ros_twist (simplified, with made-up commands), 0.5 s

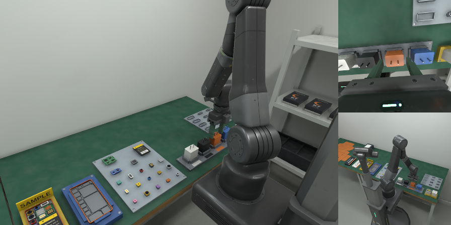R 303 -183 80, 0 0 -100, 0 -100 0, 63. Base. Camera -154 569 643, 63 -61 -48, -66 -74 6

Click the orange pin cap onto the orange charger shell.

twist: {linear: {x: 0.012, y: 0.001, z: 0.154}, angular: {x: 0.01, y: 0.00, z: 0.00}}
gripper: {position: 0.110}
cmd_vel: {linear: {x: 0.000, y: 0.000}, angular: {z: 0.000}}
